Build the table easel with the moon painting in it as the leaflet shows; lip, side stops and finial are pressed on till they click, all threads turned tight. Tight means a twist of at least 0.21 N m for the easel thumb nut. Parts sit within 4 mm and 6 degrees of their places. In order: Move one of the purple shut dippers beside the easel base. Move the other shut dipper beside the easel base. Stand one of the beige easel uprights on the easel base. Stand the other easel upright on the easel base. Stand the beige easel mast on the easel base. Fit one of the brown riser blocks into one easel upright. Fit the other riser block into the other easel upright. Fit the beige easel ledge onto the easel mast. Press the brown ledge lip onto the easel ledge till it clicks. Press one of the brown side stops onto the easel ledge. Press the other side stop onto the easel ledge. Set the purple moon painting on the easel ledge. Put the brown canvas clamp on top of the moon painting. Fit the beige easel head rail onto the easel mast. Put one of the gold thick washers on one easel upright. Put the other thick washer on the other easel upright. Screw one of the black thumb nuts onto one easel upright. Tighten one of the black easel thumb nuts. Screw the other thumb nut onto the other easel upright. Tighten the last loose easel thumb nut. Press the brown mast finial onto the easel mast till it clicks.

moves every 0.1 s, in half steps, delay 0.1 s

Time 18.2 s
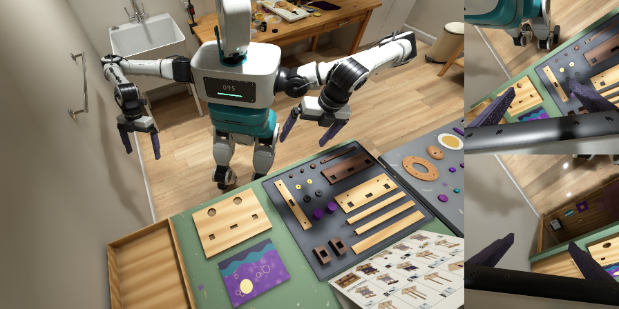C553 R395681387490594467596500471128e362629472 L546648368470595509595530508128e621599412

L437492493528448540500e513524506
L434484488534444543500e516528506
L435476481542440547500e516532503
L437468469550434549500e518534507
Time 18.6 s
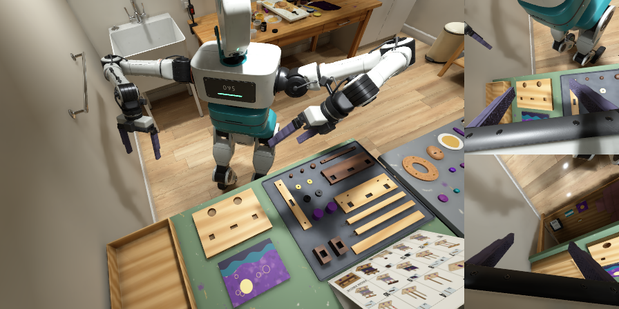C553 R395680387490594467596500471128e362629472 L532645366437577512568548555128e624605413

L442460457559432551500e516538503
L451454444568430553500
L462452428575430554500
L477456414583432556500e513542498
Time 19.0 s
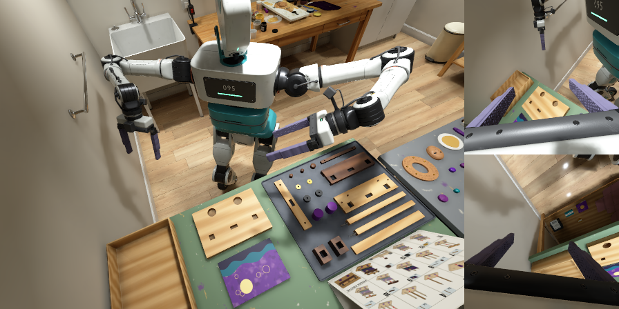C553 R395681387490594467596500471128e362629472 L521636356411546503518528594128e626611414

L494468400592432559500e512550495
L510484390601434561500e510544495
L525506382607436563500e507540492
L537534378611438564500e503542487
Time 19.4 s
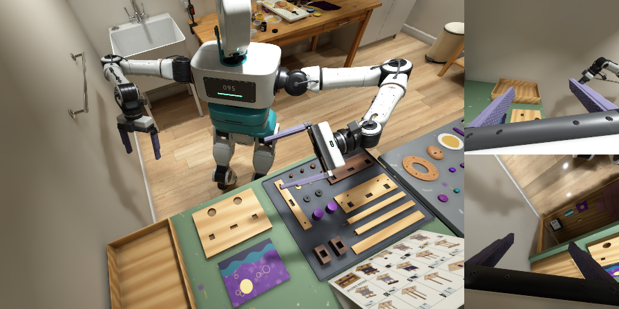C553 R395680387490594467596500471128e362628472 L522631330405509470471442576128e629622412

L545566383615440565500e502542486
L552598394618442565500e500540484
L553630411618442562500e499536480
L549660434619442561500e496534478
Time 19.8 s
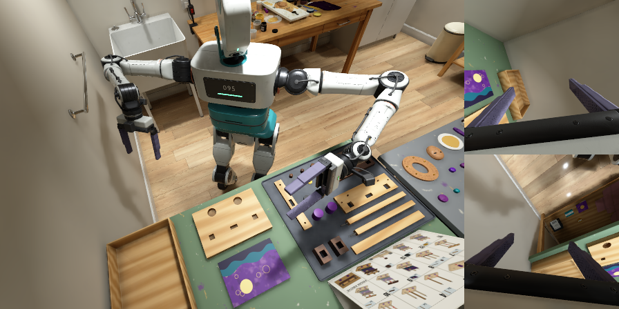C553 R395681387490594467596500471128e362629472 L532652306423510437498401487128e628631408

L544682461619440558500
L540694490617436551500
L533674510607436542500e491532474
L521626518587440531500e489524470
